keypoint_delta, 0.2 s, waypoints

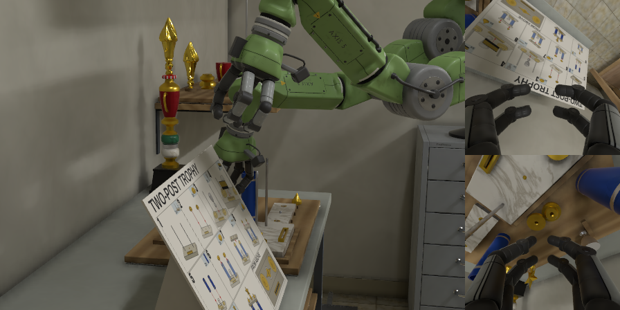R -16 388 1551, -21 94 28, -78 1 -62, 16, tips 18 -16 147, 18 16 147, -18 16 146, -18 -16 147. L -3 178 1139, -39 91 -13, 32 1 -95, 33, tips 19 25 131, 18 -25 131, -18 -24 130, -18 24 130. Base. Camera 1270, 0 19 98, 100 0 0

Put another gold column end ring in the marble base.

R501518510501501499501500499t500500500i500500500m500500500r500500500 L500500500499500504502500496t500500500i500501500m500500500r500501500 B500500500
